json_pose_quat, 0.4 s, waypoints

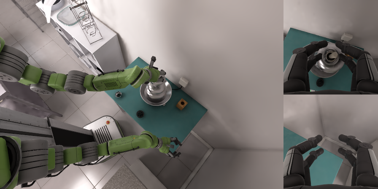R 588 -430 108, 61 -54 -57, -66 -75 0, 36, tips 19 -26 146, 18 26 146, -18 26 147, -18 -26 147. L 669 -13 368, 62 24 -75, 51 -85 14, 16, tips 18 18 144, 18 -15 144, -18 -27 146, -18 27 146. Base. Camera 424 -336 1065, 14 34 -93, 88 -47 -4
{"right": {"position": [0.588, -0.430, 0.108], "rotation": [0.163, 0.830, -0.313, 0.431], "gripper": 0.036, "thumb": [0.019, -0.026, 0.146], "index": [0.018, 0.026, 0.146], "middle": [-0.018, 0.026, 0.147], "ring": [-0.018, -0.026, 0.147]}, "left": {"position": [0.669, -0.013, 0.368], "rotation": [0.026, -0.895, -0.272, -0.353], "gripper": 0.016, "thumb": [0.018, 0.018, 0.144], "index": [0.018, -0.015, 0.144], "middle": [-0.018, -0.027, 0.146], "ring": [-0.018, 0.027, 0.146]}, "base": [0.000, 0.000, 0.000]}

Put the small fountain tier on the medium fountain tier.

{"right": {"rotation": [0.163, 0.831, -0.313, 0.431], "gripper": 0.037, "thumb": [0.019, -0.027, 0.146], "index": [0.018, 0.026, 0.147]}, "left": {"position": [0.670, -0.016, 0.359], "rotation": [0.031, -0.896, -0.270, -0.350], "thumb": [0.018, 0.017, 0.144], "middle": [-0.018, -0.015, 0.143], "ring": [-0.018, 0.014, 0.143]}}
